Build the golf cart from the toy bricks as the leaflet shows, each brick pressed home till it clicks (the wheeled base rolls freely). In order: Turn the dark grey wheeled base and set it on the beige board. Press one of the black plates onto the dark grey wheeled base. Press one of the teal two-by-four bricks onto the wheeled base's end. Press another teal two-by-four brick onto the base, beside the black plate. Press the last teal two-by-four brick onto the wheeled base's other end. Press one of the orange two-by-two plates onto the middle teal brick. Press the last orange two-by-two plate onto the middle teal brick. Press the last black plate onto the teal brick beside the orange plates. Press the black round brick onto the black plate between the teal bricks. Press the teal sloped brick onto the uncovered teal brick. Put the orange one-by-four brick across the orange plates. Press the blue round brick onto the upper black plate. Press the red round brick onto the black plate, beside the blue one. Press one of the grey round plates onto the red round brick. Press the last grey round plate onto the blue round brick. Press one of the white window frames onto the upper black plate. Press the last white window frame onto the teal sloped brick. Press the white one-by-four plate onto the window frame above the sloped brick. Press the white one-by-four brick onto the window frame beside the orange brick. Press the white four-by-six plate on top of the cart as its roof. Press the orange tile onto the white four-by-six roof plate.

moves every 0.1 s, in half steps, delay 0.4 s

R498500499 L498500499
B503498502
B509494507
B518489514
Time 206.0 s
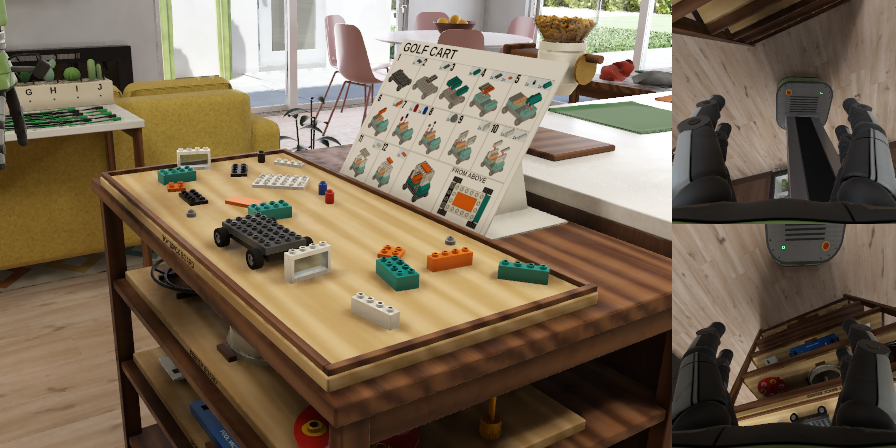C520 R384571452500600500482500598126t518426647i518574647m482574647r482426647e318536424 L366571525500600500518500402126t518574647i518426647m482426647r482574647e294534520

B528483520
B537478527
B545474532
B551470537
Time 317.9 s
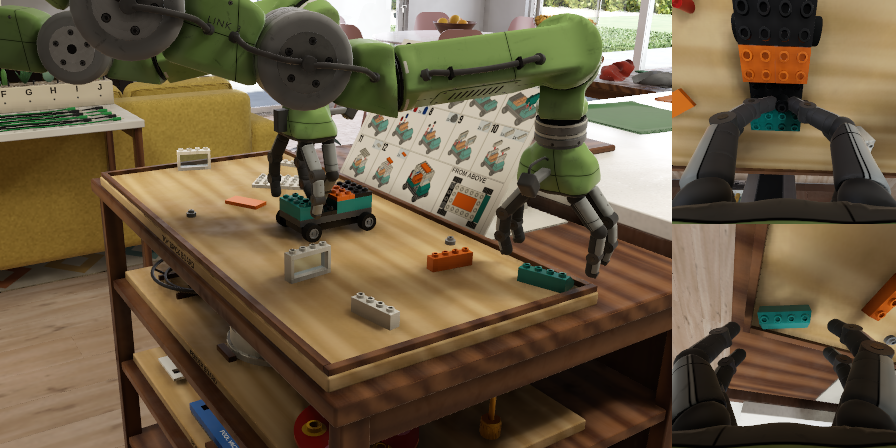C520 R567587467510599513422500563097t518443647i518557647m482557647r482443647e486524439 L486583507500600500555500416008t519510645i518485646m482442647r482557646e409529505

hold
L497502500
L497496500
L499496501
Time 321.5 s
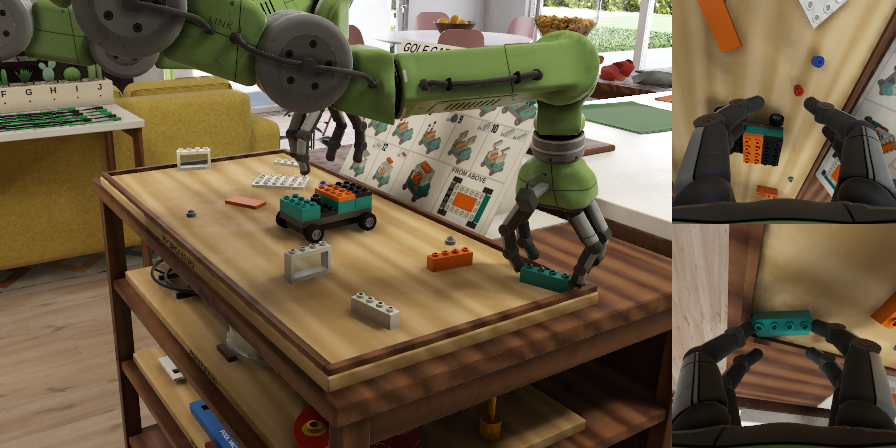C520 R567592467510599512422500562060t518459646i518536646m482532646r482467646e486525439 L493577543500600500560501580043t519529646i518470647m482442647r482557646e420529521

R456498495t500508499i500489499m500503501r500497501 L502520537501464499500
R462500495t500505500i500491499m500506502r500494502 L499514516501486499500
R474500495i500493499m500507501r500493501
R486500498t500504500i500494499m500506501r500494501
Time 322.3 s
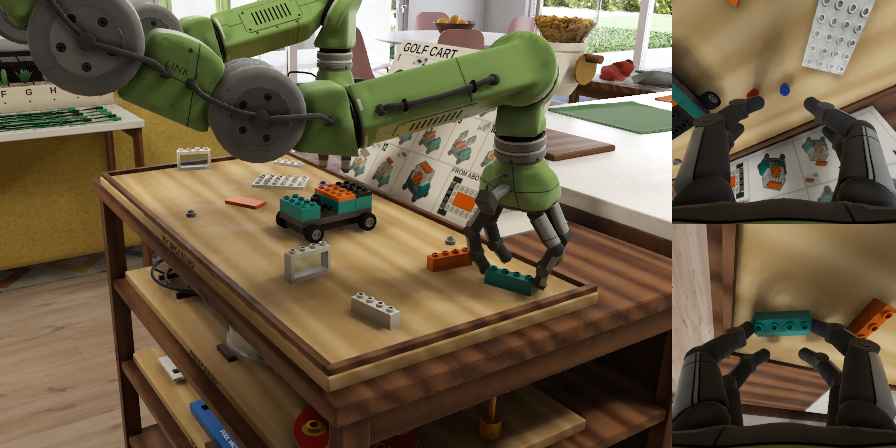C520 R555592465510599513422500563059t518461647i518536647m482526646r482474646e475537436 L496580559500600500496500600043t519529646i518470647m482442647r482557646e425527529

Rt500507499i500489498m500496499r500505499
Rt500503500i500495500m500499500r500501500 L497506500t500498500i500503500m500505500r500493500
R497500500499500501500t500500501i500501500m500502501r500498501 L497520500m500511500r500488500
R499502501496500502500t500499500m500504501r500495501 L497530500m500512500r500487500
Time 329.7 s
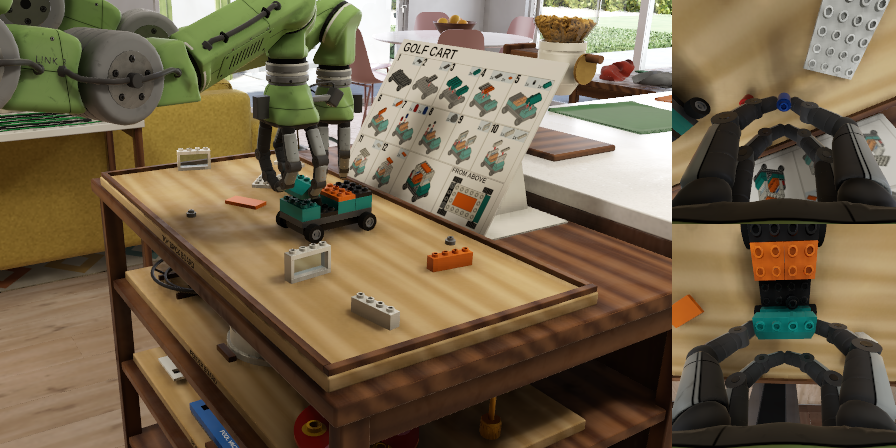C520 R480578505500600500559500419056t519465646i518537646m482505639r482495639e434530444 L496587559500600500495500600009t518512645i518487646m482496646r482506645e425530529

R501502499i504449479
R496502502i504449479
R494502503i504449479
R497502500t499536488i504449479
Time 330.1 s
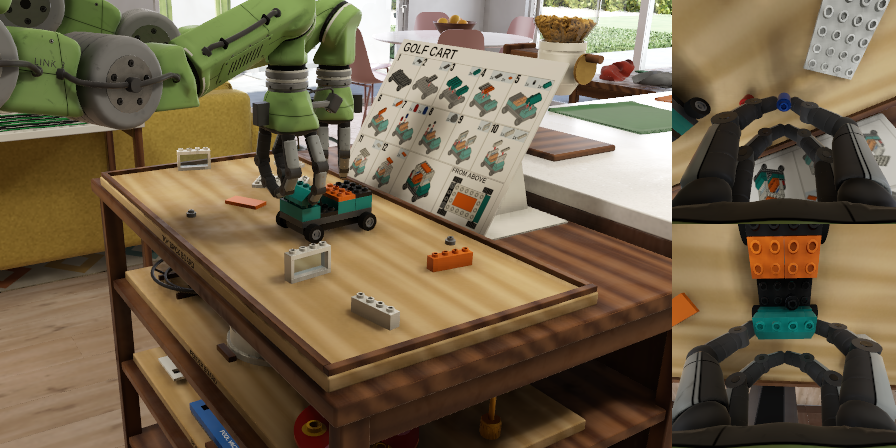C520 R480580505500600500559500419056t519465646i518537646m482505639r482495639e434531444 L496587559500600500495500600009t518512645i518487646m482496646r482506645e425530529

R499506499i504449479
R497512497i504449479
R496518496i504449479
R495522493i504449479
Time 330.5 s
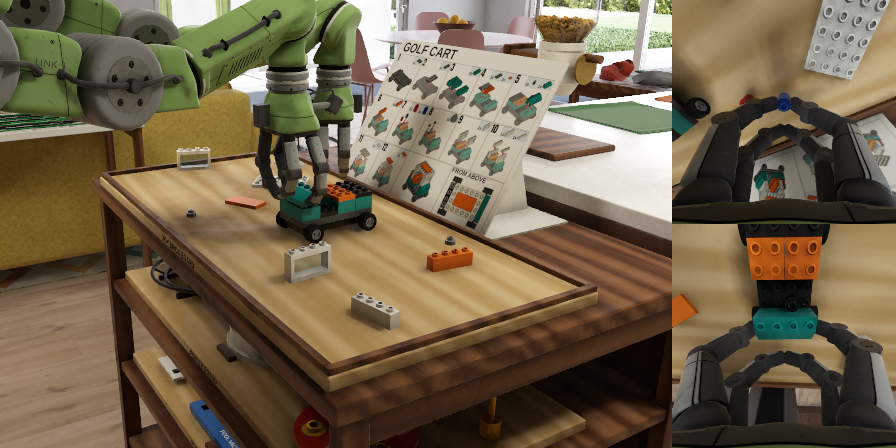C520 R480581505500600500559500419056t519465646i518538646m482505639r482495639e434531444 L496587559500600500495500600009t518512645i518487646m482496646r482506645e425530529

R495528493i504449479 L500500500
R495532493t500537487
R495530493
hold
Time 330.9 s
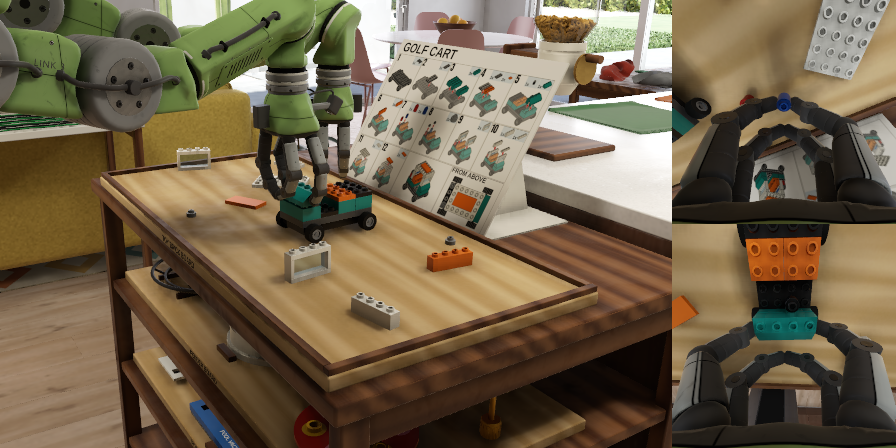C520 R480581505501600501559500419056t518465646i518538646m482505639r482495639e434532444 L496587559500600500495500600009t518512645i518487646m482496646r482506645e425530529

hold
R497520494t500530491i500457486m500487493r500513493
R496514496t500512498i500482498m500495498r500505498
R497506497t500499500i500500501m500501500r500499500
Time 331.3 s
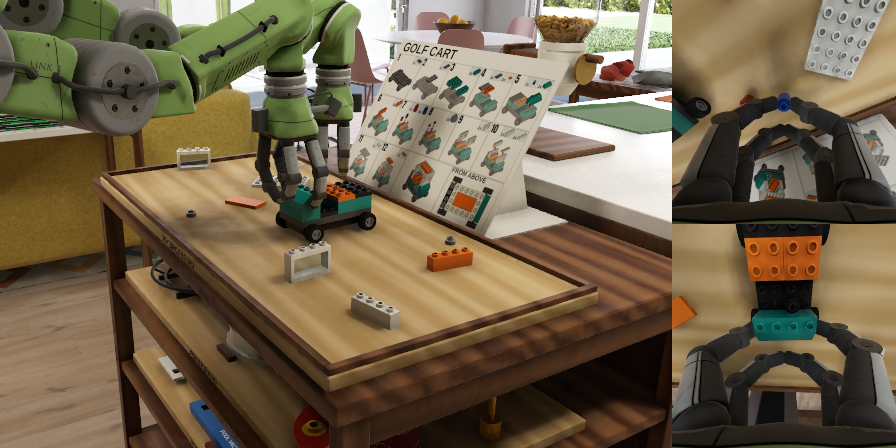C520 R480582505502600502559500419056t518465646i518538646m482505639r482495639e434533443 L495587559500600500495500600009t518512645i518487646m482496646r482506645e425530529

R499500499t500499500i500501500
Rt500498500i500501500m500501500r500499500
Rt500498500i500501500m500502500r500498500
R497498497t500496500i500504500m500507501r500493501
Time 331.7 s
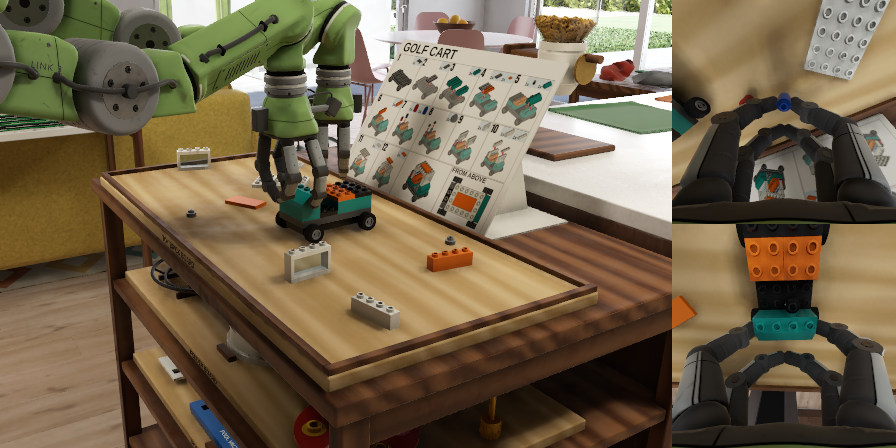C520 R480582505502600501559500419058t518465646i518539646m482506639r482494640e434533443 L496587559500600500495500600009t518512645i518487646m482496646r482506645e425530529

Rt500490500i500511500m500523505r500477505
Rt500489500i500512500m500532506r500468506
R499496499t500493500i500507500m500529505r500471505
R500482497t500499500i500501500m500519502r500481502
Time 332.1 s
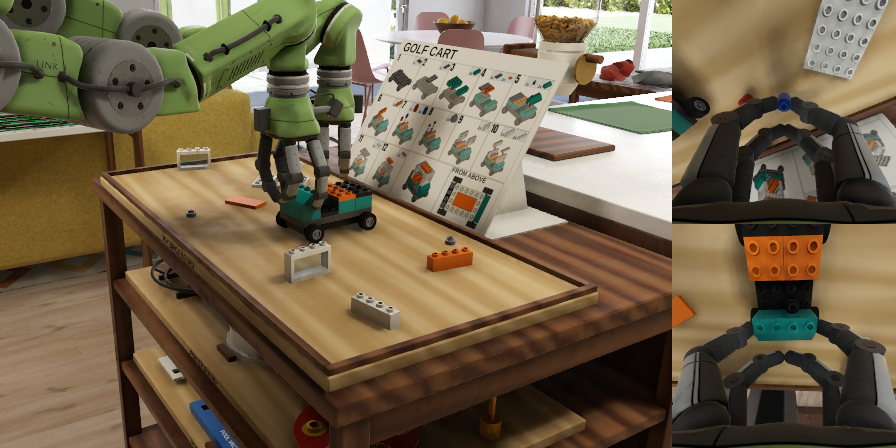C520 R480582505500600500559500419063t518462646i518541646m482508640r482492640e434532444 L496587560500600500495500600009t518512645i518487646m482496646r482506645e425530529

R504466496t500503500i500497500
R518452489i500496500r500496500
R530452485i500495500m500502500r500498500e522480509
R529476483e520494508
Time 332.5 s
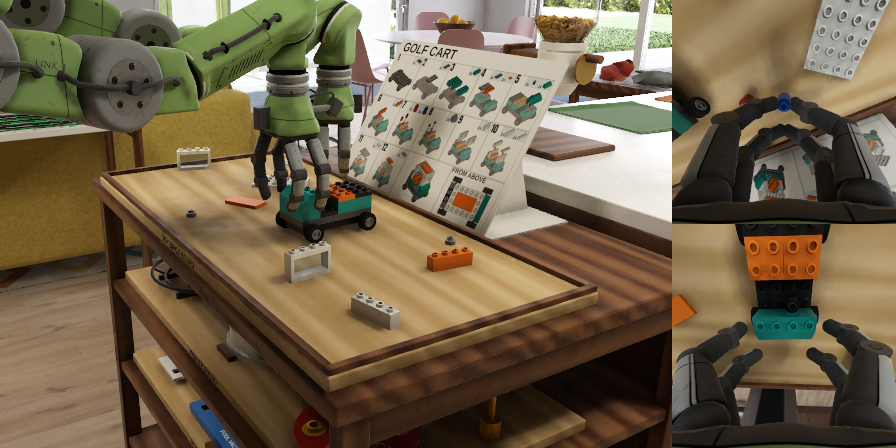C520 R480581505500600500559500419084t518452646i518551646m482538646r482462646e434532444 L496587559500600500495500600009t518512645i518487646m482496646r482506645e425530529

R521502486e514508505
R510508493
hold
hold
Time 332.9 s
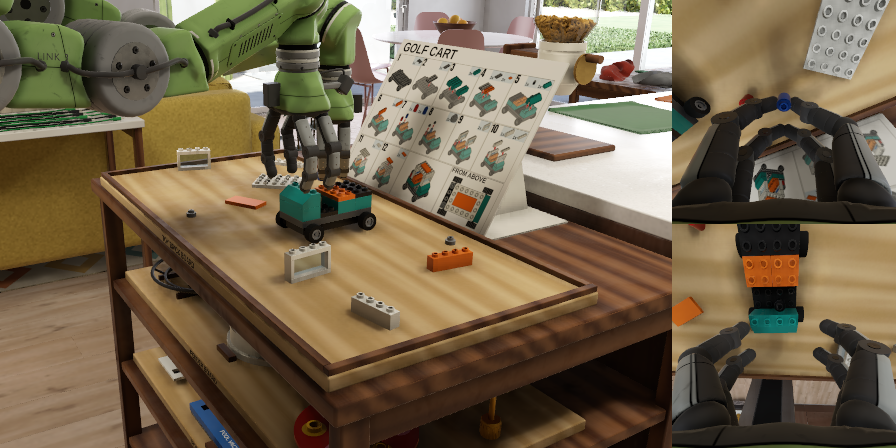C520 R485572503500600501559500419077t518454646i518547646m482544646r482456646e436528444 L496587559500600500495500600009t518512645i518487646m482496646r482506645e425530529

hold
R512492492t500503500i500497500m500497500r500503500
R530488485500502500500t500509500i500491500m500491500r500509500
R553496472500506500500t500512500i500488500m500488500r500512500
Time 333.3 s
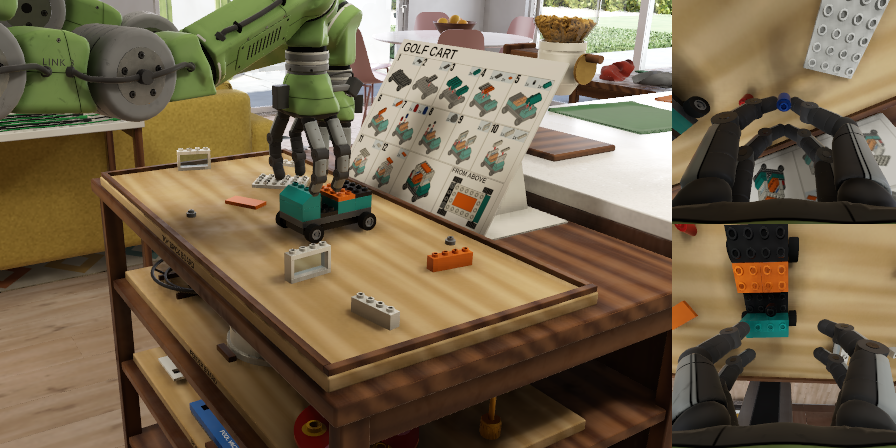C520 R487574502500600500559500419075t518454646i518546646m482544646r482456646e438529445 L496587559500600500495500600009t518512645i518487646m482496646r482506645e425531529

R571508462500508500500t500512500i500488500m500488500r500512500
R583516457500510500500t500511500i500488500m500489500r500511500
R584520455500510500500t500507499i500489498m500489498r500511498
R584520455500512497500t500501500i500499500m500499500r500501500
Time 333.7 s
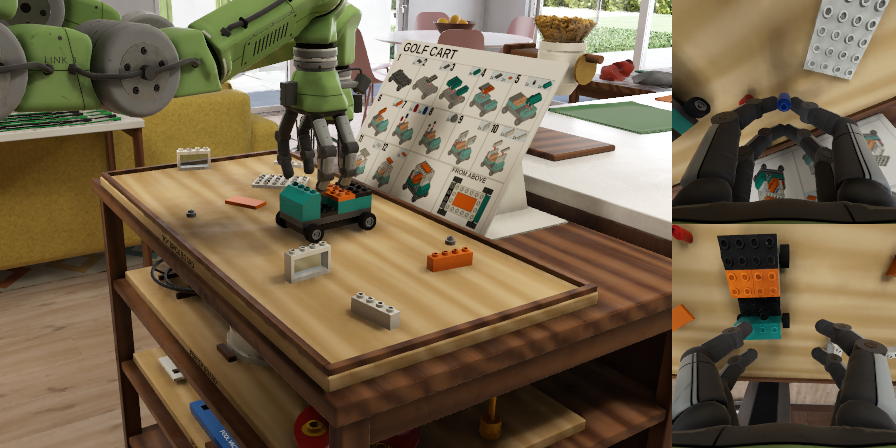C520 R491572500500600500558500419065t518460646i518541646m482540646r482460646e439528445 L496587559500600500495500600009t518512645i518487646m482496646r482506645e425531529

R584518455500512497500t501500500i500499500m500499500r500501500
R584518455500512497500t500511498i500485497m500486497r500514497e531502501 Le501484501
R584520455500512497500t500501501i500499501m500499501r500501501e558496499
R582524458500510500500t500505499i500493499m500493499r500507499
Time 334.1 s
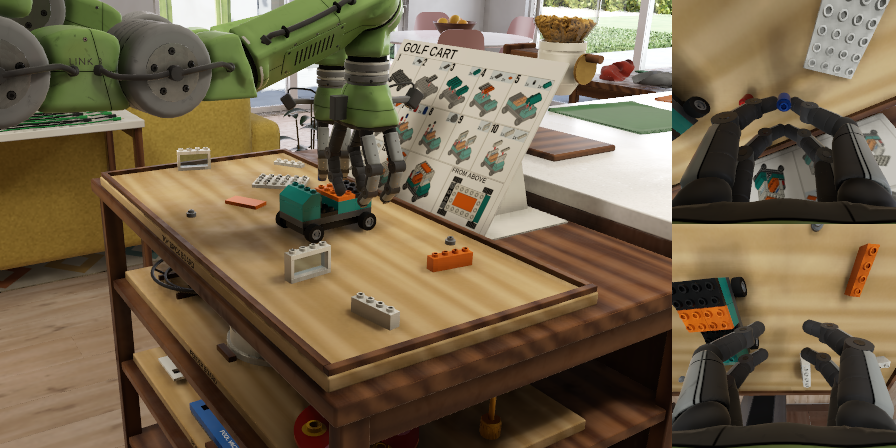C520 R509576491499600500552501415039t518472646i518527646m482527645r482474646e448528445 L496587559500600500495500600009t518512645i518487646m482496646r482506645e425531529

R572530463500508500500t500495501i500507502m500507502r500493502
R550532475
R523532486501502496500t500497501
R505520494
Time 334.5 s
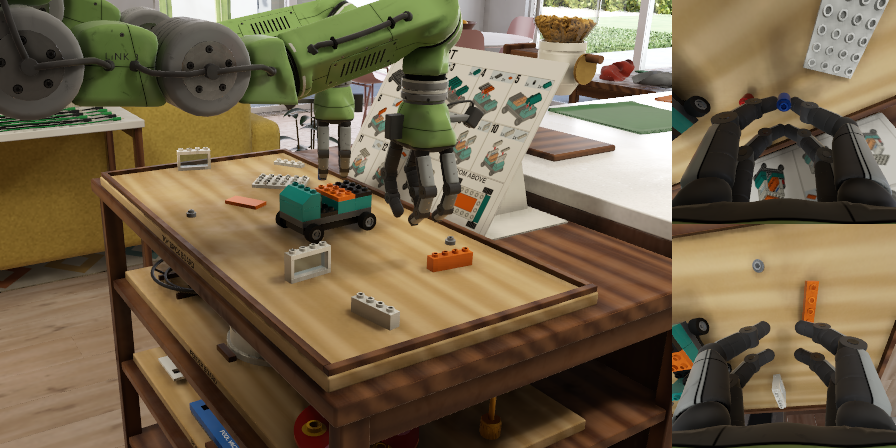C520 R527581482499600500544500410029t518476646i518521645m482521645r482479645e459527444 L496587559500600500495500600009t518512645i518487646m482496646r482506645e425529529

hold
hold
hold
hold
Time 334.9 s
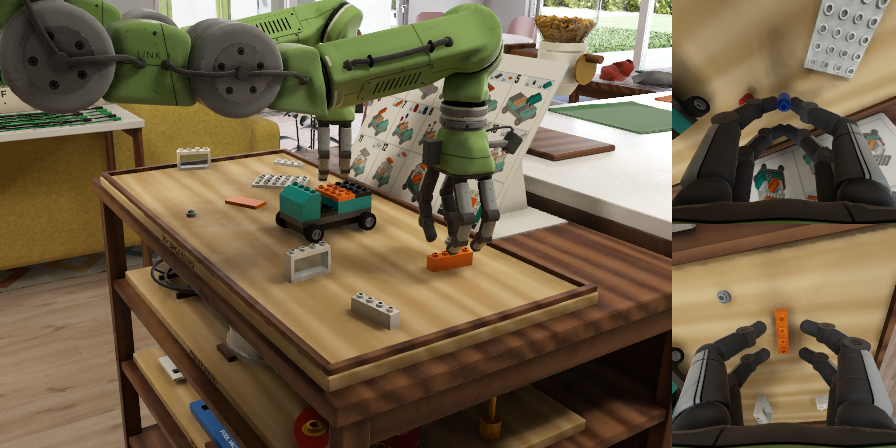C520 R537588477499600500542500409037t518473646i518526647m482526646r482474647e467527444 L496587559500600500495500600009t518512645i518487646m482496646r482506645e425530529

hold
hold
R496500502t500501500i500499500m500499500r500501500
R494504503t500507498i500489497m500490497r500511497
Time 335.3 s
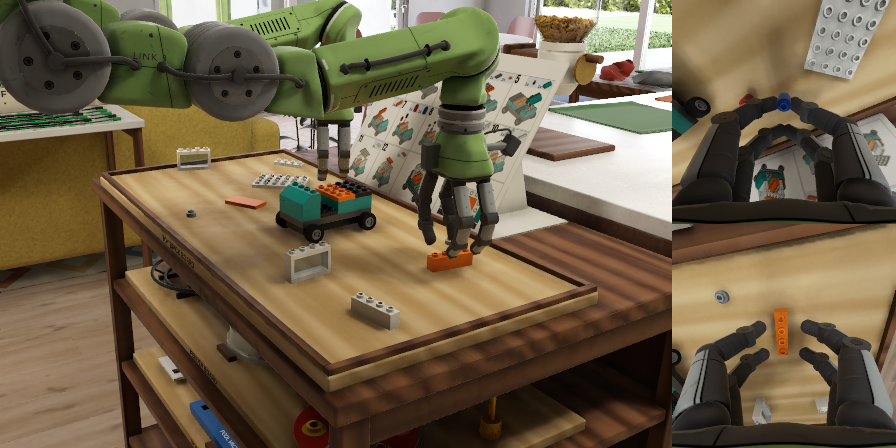C520 R536588477500600500542500409038t518473647i518527647m482527647r482474647e466528444 L496587559500600500495500600009t518512645i518487646m482496646r482506645e425530529

R494510503t500502500i500498500m500498500r500502500
R494512503500498500500t500505499i500492498m500493498r500508498
R496514502t500512496i500483494m500483494r500517494
R497514500t500501500i500498500m500498500r500502500
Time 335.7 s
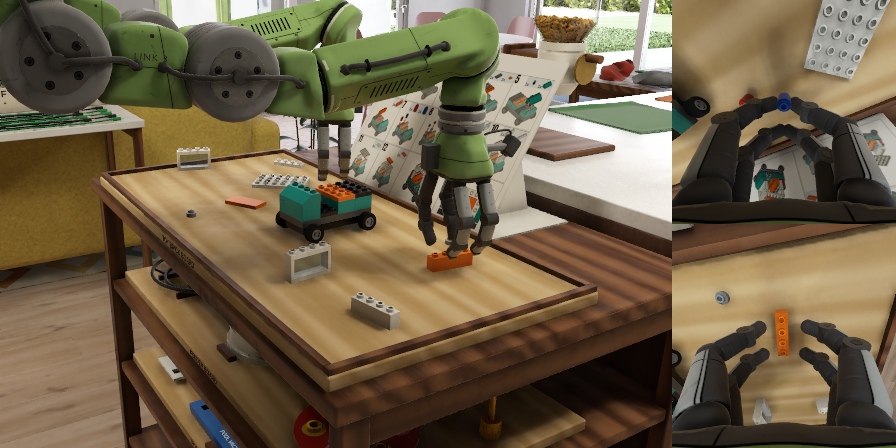C520 R536588477500600500542500409037t518474647i518526647m482526646r482474647e466528444 L496587559500600500495500600009t518512645i518487646m482496646r482506645e425530529

R496512499t500497501i500506502m500505502r500494502
R496508499t500493503i500512504m500512504r500488504
R496506499r500491502
Ri500503501m500503501r500497501
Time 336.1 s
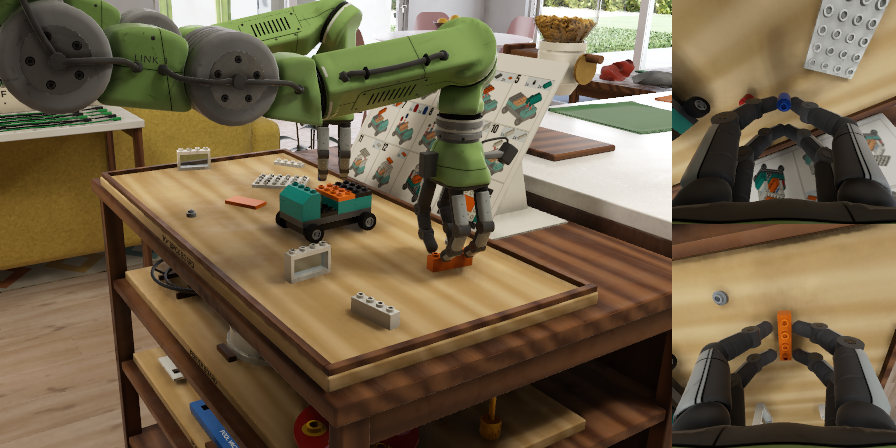C520 R536592478500600500542500409011t518484644i518512643m482512642r482488643e466530444 L496587559500600500495500600009t518512645i518487646m482496646r482506645e425530529

hold
hold
R499500499t500503500i500497500m500497500r500503500
Rt500505500i500494500m500495500r500505500
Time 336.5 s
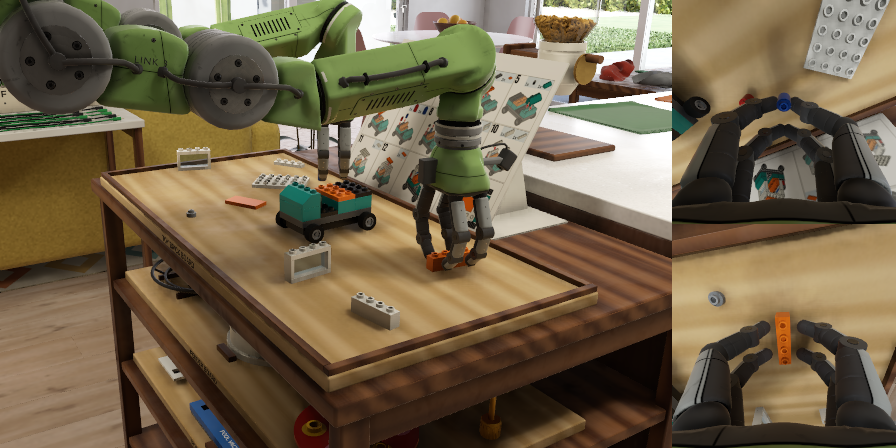C520 R536593478500600500542500409030t518477647i518523647m482524647r482476647e466530444 L496587559500600500495500600009t518512645i518487646m482496646r482506645e425530529

Rt500505500m500495500r500505500
R497498500t500505500i500494500m500495500r500505500
Rt500505500i500494500m500495500r500505500
Rt500505500i500494500m500495500r500505500
Rt500505500i500494500m500495500r500505500
R497494500t500500499i500499500m500495500r500506500
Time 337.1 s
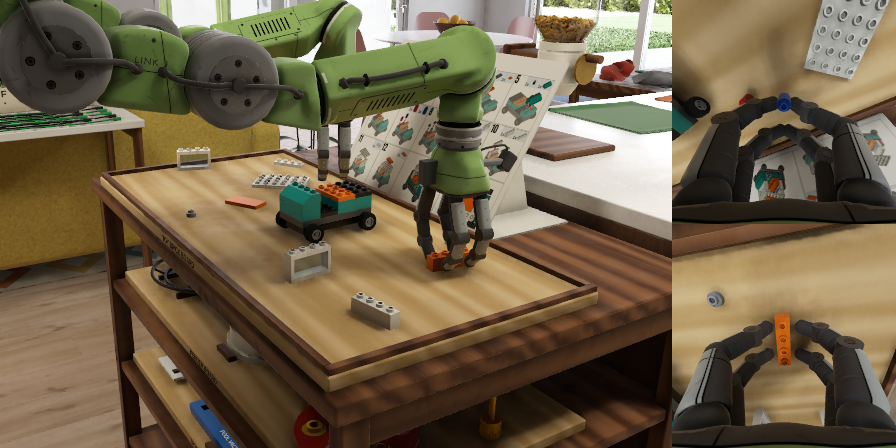C520 R536593478500600500542500409022t518482647i518519647m482520647r482480647e466530444 L496587559500600500495500600009t518512645i518487646m482496646r482506645e425530529

R497476500t500506497i500491496m500492497r500508497
R492456503500504500500t500517492i500475488m500477489r500522489
R475440521500520500500t500525487i500464479m500466479r500534479
R457436542500538500500t500526487i500464478m500465479r500534479
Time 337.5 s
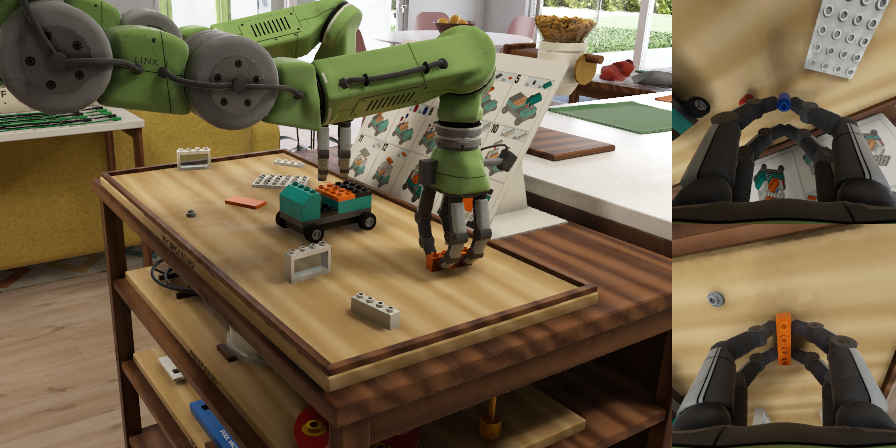C520 R536593478500600500542500409013t518486647i518515647m482515647r482485647e466530444 L496587559500600500495500600009t518512645i518487646m482496646r482506645e425530529

R440450562499560501500t500525487
R431470572499576501500t500524487m500467480r500533480
R424482577499586501500i500465479
R424484577500590500500m500467481r500532481
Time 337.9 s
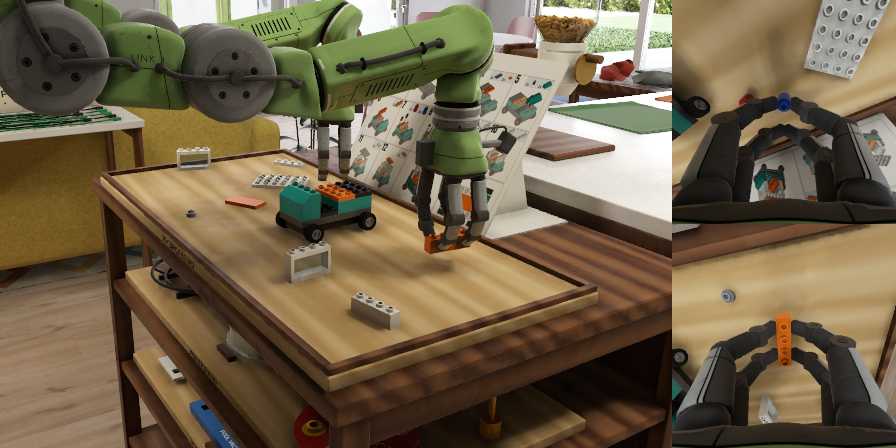C520 R534586480500600500537500407009t518487646i518513647m482513646r482488646e465528444 L496587559500600500495500600009t518512645i518487646m482496646r482506645e425530529

R425484575500590500500
R425484575501588501500
R428488572501576501500
R434490567501562501500
